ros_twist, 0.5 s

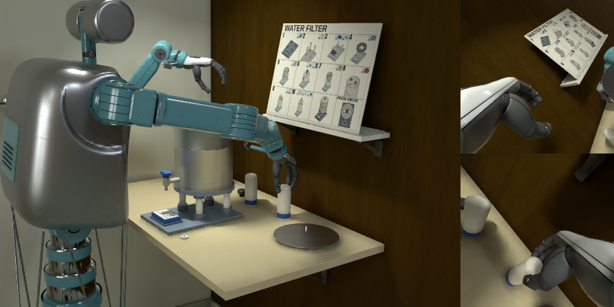R 680 -127 102, 0 0 -100, 98 21 0, 37, tips 16 19 125, 24 70 126, 7 71 125. L 600 182 412, 43 -25 -87, -75 43 -50, 46, tips 15 -16 124, 24 -77 125, 6 -78 126. Base. Camera -395 -1467 618, 53 82 -23, 84 -54 1

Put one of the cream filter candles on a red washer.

right_twist: {linear: {x: -0.081, y: -0.089, z: 0.128}, angular: {x: 0.00, y: -0.01, z: 0.11}}
right_gripper: {position: 0.022}
right_thumb: {thumb_x: 0.000, thumb_y: 0.008, thumb_z: -0.004}
right_index: {index_x: 0.000, index_y: -0.003, index_z: -0.002}
right_middle: {middle_x: 0.000, middle_y: -0.003, middle_z: -0.001}
left_twist: {linear: {x: 0.000, y: 0.000, z: 0.000}, angular: {x: 0.00, y: 0.00, z: 0.00}}
left_gripper: {position: 0.046}
left_thumb: {thumb_x: 0.000, thumb_y: 0.000, thumb_z: 0.000}
left_index: {index_x: 0.000, index_y: 0.000, index_z: 0.000}
left_middle: {middle_x: 0.000, middle_y: 0.000, middle_z: 0.000}
cmd_vel: {linear: {x: 0.000, y: 0.000}, angular: {z: 0.000}}
